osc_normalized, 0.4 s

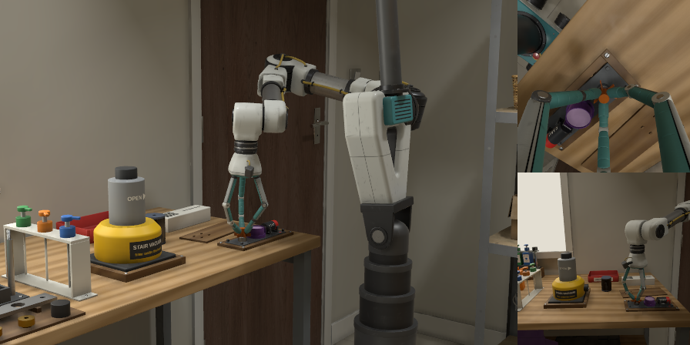R 340 157 41, 5 -1 -100, 98 18 5, 10, tips 0 -10 197, 9 6 197, -11 6 198. Camera -714 1764 507, 52 -84 -16, -85 -53 0

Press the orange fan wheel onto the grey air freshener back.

[0.002, 0.001, 0.082, 0.000, 0.000, 0.000, 0.84, 0.000, 0.012, -0.008, 0.010, -0.008, 0.003, 0.000, 0.000, 0.000]
